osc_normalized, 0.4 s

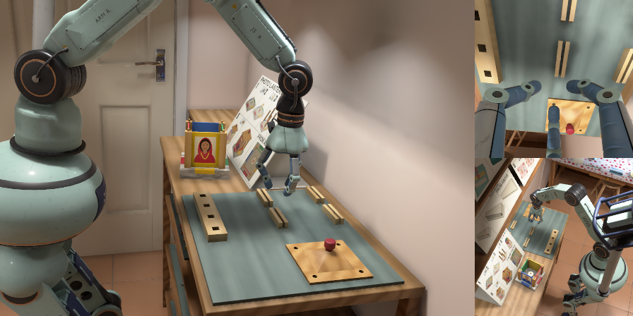R 487 -191 122, -2 0 -100, 91 -42 -2, 41, tips 0 -29 147, 25 14 147, -25 14 146. Base. Camera 127 -1054 533, 26 90 -35, 97 -25 6

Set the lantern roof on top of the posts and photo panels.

[0.203, -0.528, -0.112, -0.008, -0.012, -0.081, 0.42, 0.000, 0.000, 0.000, 0.000, 0.000, 0.000, 0.000, 0.000, 0.000, 0.000, 0.000, 0.000]
